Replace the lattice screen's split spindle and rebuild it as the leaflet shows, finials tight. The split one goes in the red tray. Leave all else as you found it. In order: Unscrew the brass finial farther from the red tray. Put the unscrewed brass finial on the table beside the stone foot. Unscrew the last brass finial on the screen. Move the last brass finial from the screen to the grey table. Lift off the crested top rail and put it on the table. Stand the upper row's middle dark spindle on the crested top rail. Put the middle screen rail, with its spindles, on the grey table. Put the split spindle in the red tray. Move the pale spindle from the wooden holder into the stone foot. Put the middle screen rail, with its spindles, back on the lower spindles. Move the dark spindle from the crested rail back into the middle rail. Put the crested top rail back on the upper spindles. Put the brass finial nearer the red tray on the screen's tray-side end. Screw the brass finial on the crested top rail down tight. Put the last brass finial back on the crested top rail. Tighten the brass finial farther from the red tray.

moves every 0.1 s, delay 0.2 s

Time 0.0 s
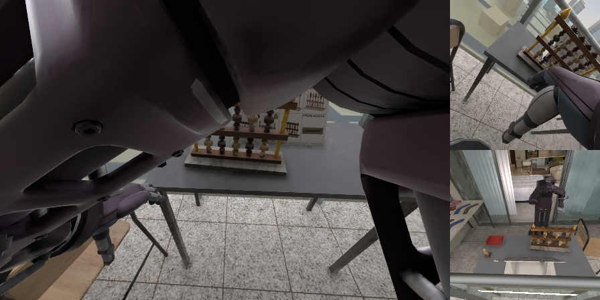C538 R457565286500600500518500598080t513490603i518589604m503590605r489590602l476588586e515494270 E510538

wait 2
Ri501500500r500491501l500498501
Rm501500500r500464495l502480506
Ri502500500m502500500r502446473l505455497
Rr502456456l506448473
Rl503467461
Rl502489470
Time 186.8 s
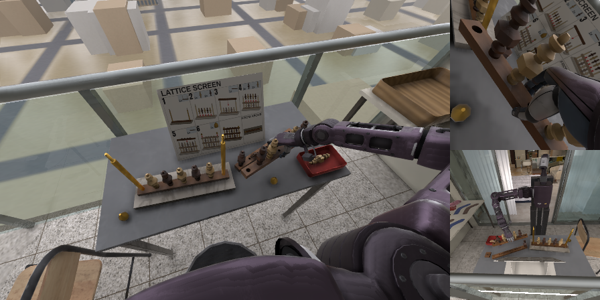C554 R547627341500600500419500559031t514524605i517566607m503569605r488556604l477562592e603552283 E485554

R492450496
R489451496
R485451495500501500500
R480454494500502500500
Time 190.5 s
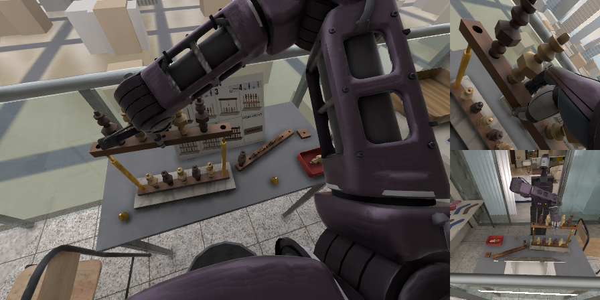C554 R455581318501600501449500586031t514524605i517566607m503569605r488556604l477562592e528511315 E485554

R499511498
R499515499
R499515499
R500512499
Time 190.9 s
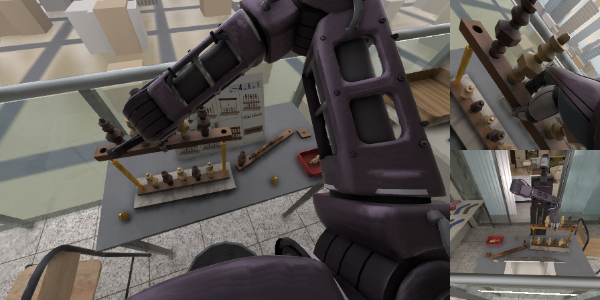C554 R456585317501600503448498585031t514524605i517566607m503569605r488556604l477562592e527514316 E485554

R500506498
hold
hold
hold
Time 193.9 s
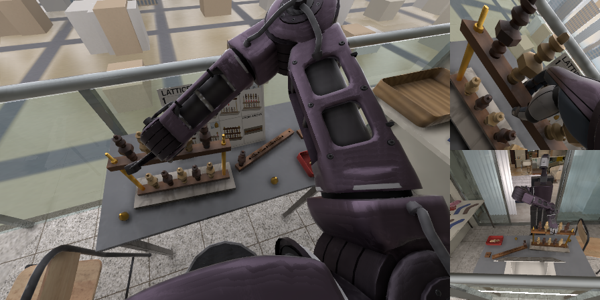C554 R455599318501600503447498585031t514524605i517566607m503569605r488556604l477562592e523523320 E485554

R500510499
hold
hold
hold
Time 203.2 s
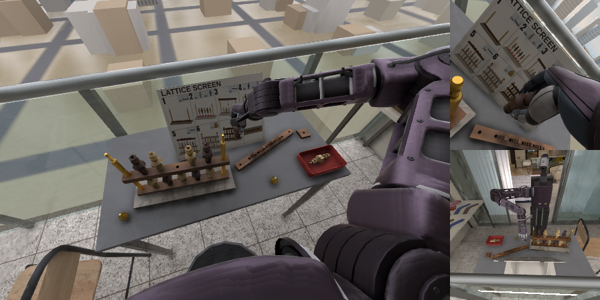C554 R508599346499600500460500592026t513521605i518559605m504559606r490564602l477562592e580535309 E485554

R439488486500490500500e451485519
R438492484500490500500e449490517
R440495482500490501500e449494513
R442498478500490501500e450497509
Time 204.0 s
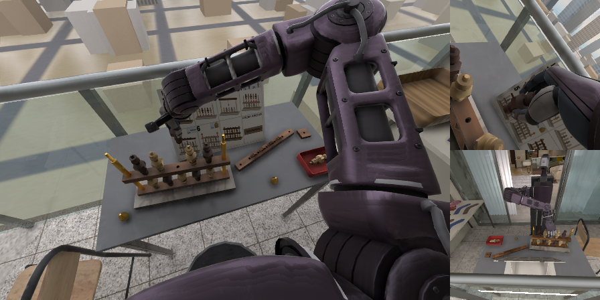C554 R458590332500600500436501577026t513521605i518559605m504559606r490564602l477562592e540525321 E485554

R504521477500499501500
R503513488
R501505495
hold
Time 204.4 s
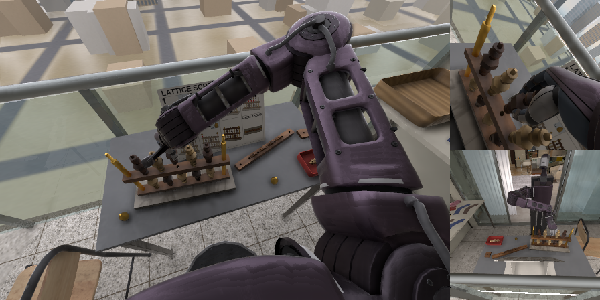C554 R457599319500600500433500574026t513521605i518559605m504559606r490564602l477562592e533530323 E485554

hold
R500501499501500498500
R500502499501500497500
R499503499
R499502499
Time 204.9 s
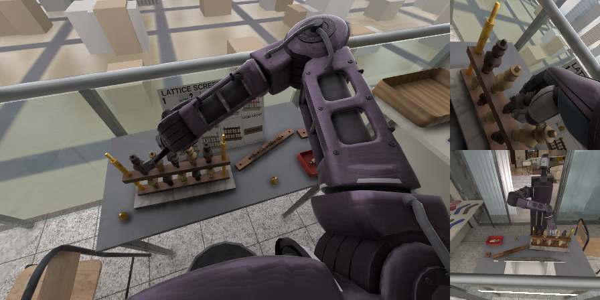C554 R457600319501600500433501574026t513521605i518559605m504559606r490564602l477562592e533531323 E485554

R500502499
R500502499
R499503499
R499504499
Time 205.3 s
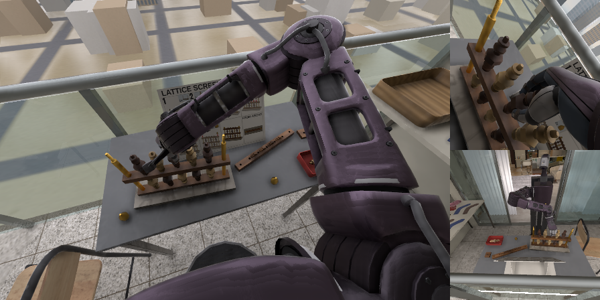C554 R458601319503600500433502574026t513521605i518559605m504559606r490564602l477562592e532532323 E485554

hold
hold
hold
R500503499
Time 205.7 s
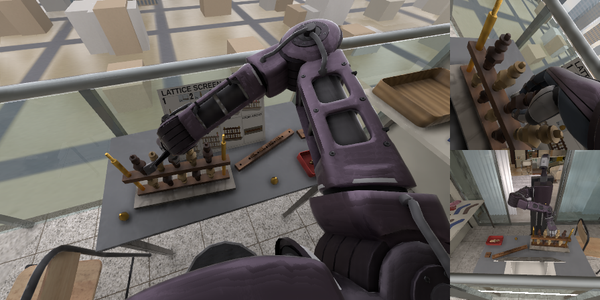C554 R457603319503600500433502574026t513521605i518559605m504559606r490564602l477562592e531533324 E485554

R500506499
hold
R499501499
hold
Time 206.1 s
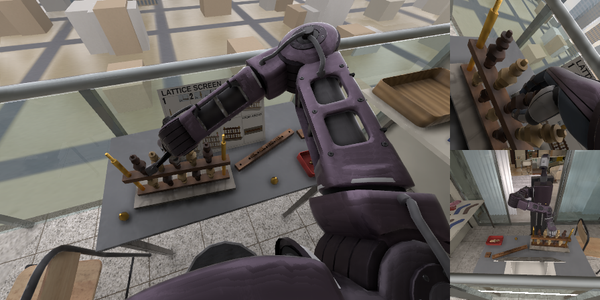C554 R458604319503600500433502574026t513521605i518559605m504559606r490564602l477562592e531534324 E485554

hold
Rt500492500i500507500m500507500
Rt500481499i500519499m500516499
Rt501480499i500521499m501517499
Rt500486499i500515499m500511499
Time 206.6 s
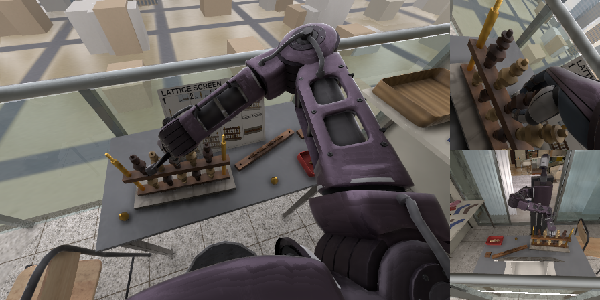C554 R458604319503600500433502574030t513519605i518562605m504562606r490564602l477562592e531534324 E485554

Rt500499499i499500500m500499500
Rt499505500i500493500m499494500
Rt499507501i500493501
Ri500496501
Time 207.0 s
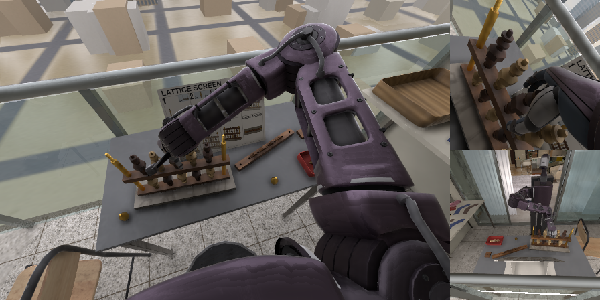C554 R458604319503600500433502574059t513504604i518578605m504574605r490564602l477562592e531534324 E485554

Rt500503500m500498500
hold
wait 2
R499487499
R500473499
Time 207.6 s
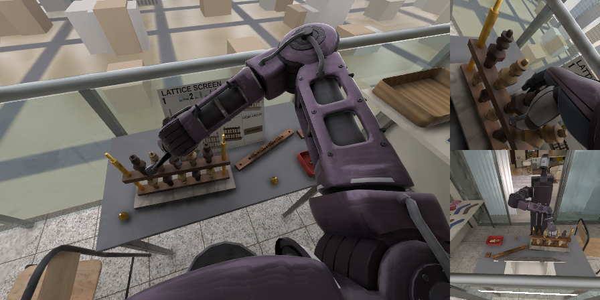C554 R458604319503600500433502574048t513510604i518572606m503569605r490564602l477562592e531534324 E485554

R502461501e510470492
R507455507500499499500
R520460520500497500500
R535474533500495501500
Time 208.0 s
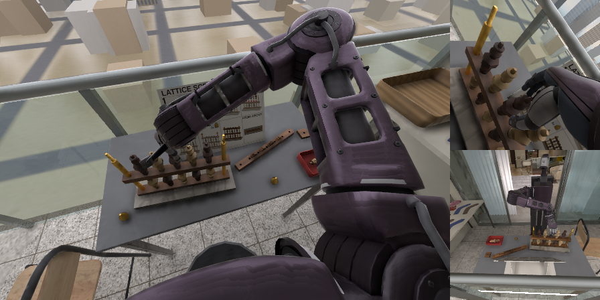C554 R458595319503600500433501574048t513510604i518572606m504569605r490564602l477562592e534527322 E485554

R545494539500495501500
R547511538500495501500e552515492
R546524535500495500500
R545531532500495500500
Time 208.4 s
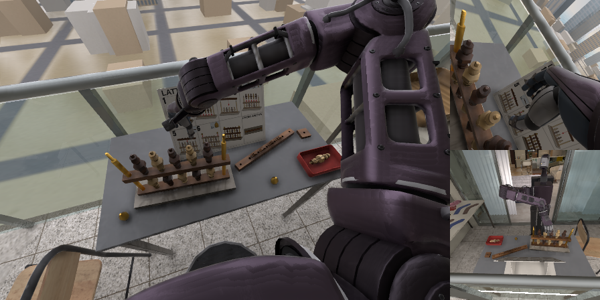C554 R471584331502600501429501570048t513510604i518572606m504569605r490564602l477562592e553523319 E485554

R545535528500495500500
R546536525500496500500
R547537521500497500500e529520486
R547538518500498500500e525517486
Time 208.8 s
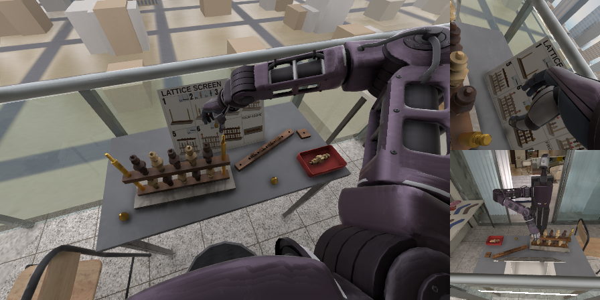C554 R488594344501600500424501566048t513510604i518572606m504569605r490564602l477562592e571533314 E485554

R547538515501498500500e526524484
R547539513e524527484
R549540512500499500500e519523485
R548539511e514517488
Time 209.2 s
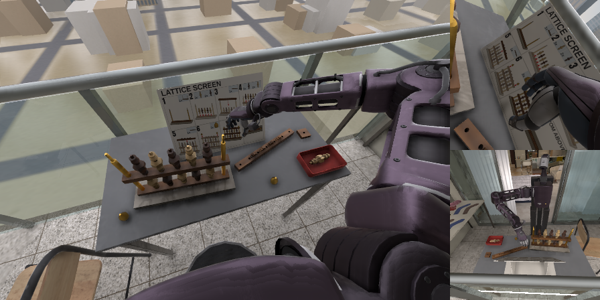C554 R510612354500600500421500562048t513510604i518572606m504569605r490564602l477562592e582542309 E485554

R547539510500499500500
R545538510
R538531508
R528522505
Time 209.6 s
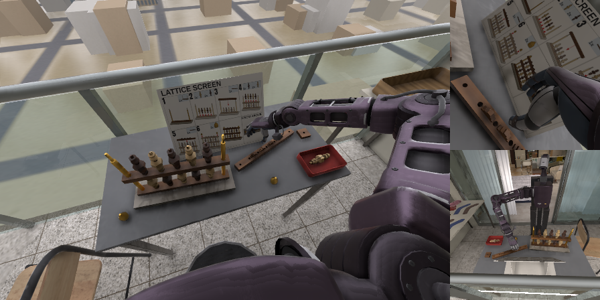C554 R528627358500600499421500561048t513510604i518572606m504569605r490564602l477562592e588551303 E485554

R513511502
R503503500
hold
hold
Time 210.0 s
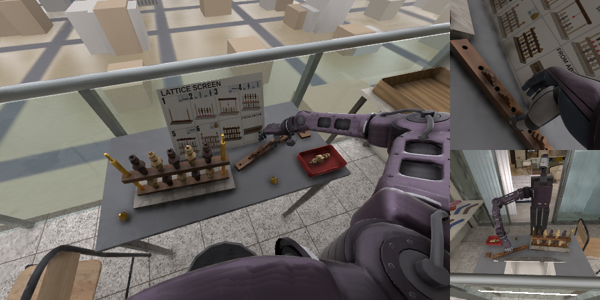C554 R543639361500600499421500561048t513510604i518572606m504569605r490564602l477562592e590559301 E485554

hold
R499512499
R498523499
R498526500
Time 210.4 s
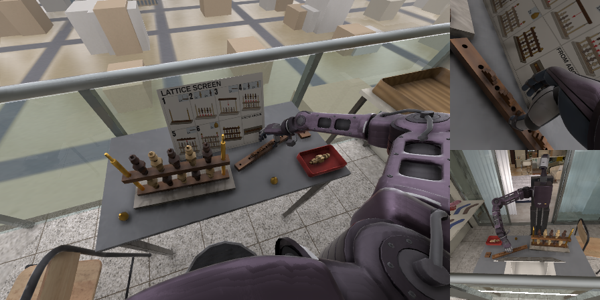C554 R543640362500600500420500561048t513510604i518572606m504569605r490564602l477562592e590559301 E485554

R499523500501500500500
R499514499
hold
hold
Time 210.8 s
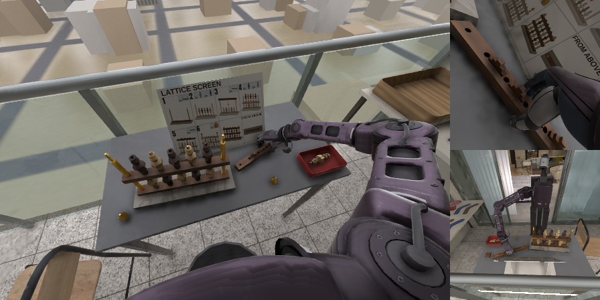C554 R543650362500600500420500560048t513510604i518572606m504569605r490564602l477562592e587566302 E485554

hold
Rt500514500i500488499r500488500
Rt500515500i500486499r500486500
Rt500513500i500488500r500488500
Rt500509500i500491500r500492499
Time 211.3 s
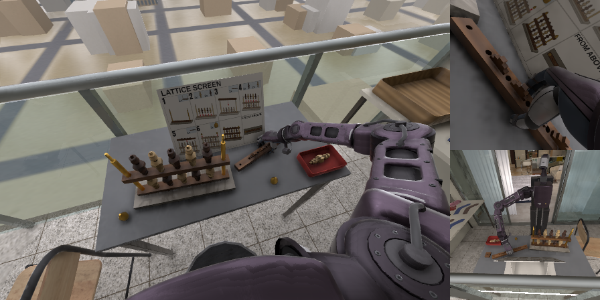C554 R543651362500600500420500560039t513516605i518566605m504569605r489558603l477562592e586567302 E485554

Rt500515498i500487499r501488497
Rt500521496i499484498r501488497
Rt501527493
Rt501534488
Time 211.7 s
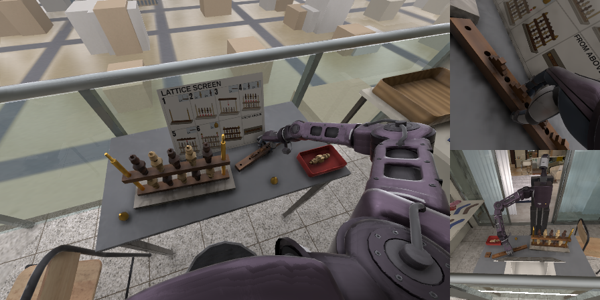C554 R543650362500600500420500560034t513518606i518561606m504569605r489552603l477562592e587567302 E485554

Rt501537486
Rt501538485i500486497
hold
hold
R498490501
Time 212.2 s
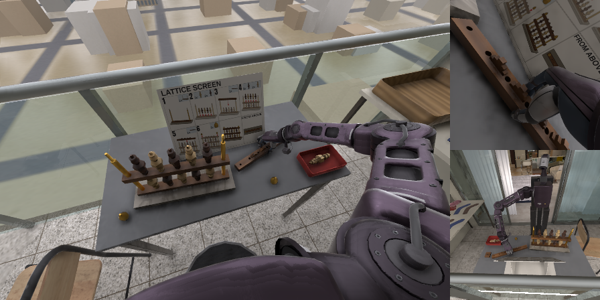C554 R543650362500600500420500560032t513520606i517562607m504569605r489553604l477562592e587567302 E485554

R496477503e503483502
R491461507500501500500
R485451507
R475448502500503499500
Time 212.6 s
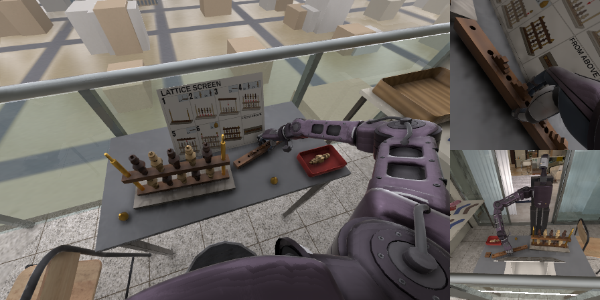C554 R542646362500600500420500560031t513522606i517564607m504569605r488554605l477562592e587563302 E485554

R466451493500505499500
R460454487500506500500e499475502
R459459483499506500500
R458461481500507500500
